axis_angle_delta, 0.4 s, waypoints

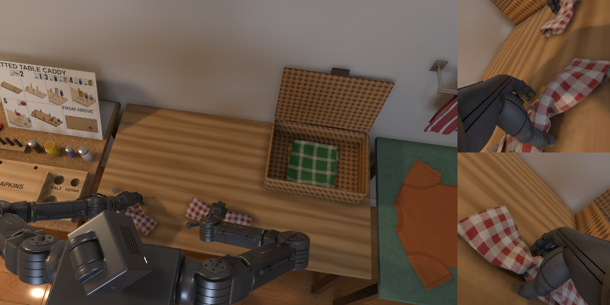R 378 -155 15, 0 0 -100, 99 -11 0, 57, tips 13 5 104, 18 74 105, 3 74 105, -11 74 102, -23 76 92. L 365 164 15, 0 0 -100, -75 66 0, 67, tips 13 0 104, 18 -79 106, 3 -79 105, -11 -80 102, -22 -78 90. Base. Camera -50 -260 1420, 45 6 -89, 14 -99 1

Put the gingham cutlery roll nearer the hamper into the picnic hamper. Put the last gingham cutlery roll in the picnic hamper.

right position: 0.0 0.0 -0.1; gripper: 5.5; thumb: 0.0 0.4 0.0; index: 0.0 -0.2 0.0; middle: 0.0 -0.2 0.0; ring: 0.0 -0.2 0.0; little: 0.0 -0.2 0.0
left position: 0.0 0.0 -0.2; gripper: 6.6; thumb: 0.0 -0.3 0.0; index: 0.0 0.2 0.0; middle: 0.0 0.2 0.0; ring: 0.0 0.2 0.0; little: -0.1 0.1 0.0
base: 0.0 0.0 0.0
